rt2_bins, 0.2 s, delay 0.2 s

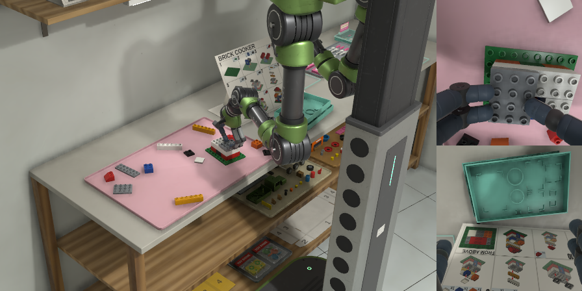R 463 -400 997, 0 0 -100, -9 100 0, 126, tips 0 -75 146, 12 74 147, -12 74 147. L 427 73 839, 0 1 -100, 99 -16 0, 29, tips 0 24 129, 12 -23 130, -12 -23 130. Base. Camera -833 1528 2034, 57 -63 -53, -74 -68 1

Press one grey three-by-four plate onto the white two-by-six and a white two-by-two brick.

0 128 128 128 128 128 128 0 128 128 128 128 128 128 128 128 128 128 127 128 128 128 128 226 128 128 128 128 128 128 128 128 128 128 128 128
